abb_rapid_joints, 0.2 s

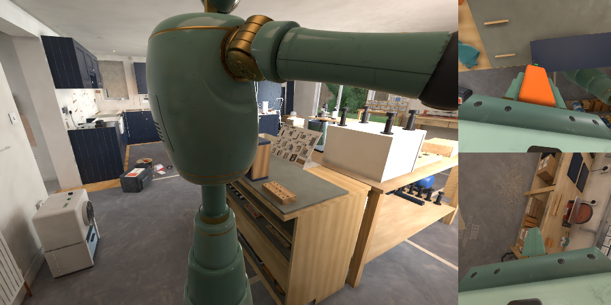R joints 53 71 -42 81 73 -97 -2, 489 -641 1330, 35 -50 -79, 47 -64 61, 0. L joints 65 71 -57 64 117 -114 8, 422 605 1279, 2 0 -100, -34 -94 -1, 42. Torso joints 623. Base. Camera -235 -637 1431, 41 85 -32, 90 -43 -1
T_ROB_R: MoveAbsJ [53.0,70.5,-41.8,81.5,73.5,-97.1,-2.2], vmax, fine, tool0;
T_ROB_R: g_MoveTo 0.0;
T_ROB_L: MoveAbsJ [65.2,71.1,-57.1,63.9,116.9,-114.3,7.9], vmax, fine, tool0;
T_ROB_L: g_MoveTo 41.8;
Set_torso [622.9];
Set_base [0.0,0.0,0.0];

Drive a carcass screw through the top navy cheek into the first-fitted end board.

T_ROB_R: MoveAbsJ [53.4,70.0,-41.8,81.4,73.4,-97.8,-1.9], vmax, fine, tool0;
T_ROB_L: MoveAbsJ [64.0,70.3,-57.2,62.4,116.2,-112.7,5.5], vmax, fine, tool0;
T_ROB_L: g_MoveTo 31.8;
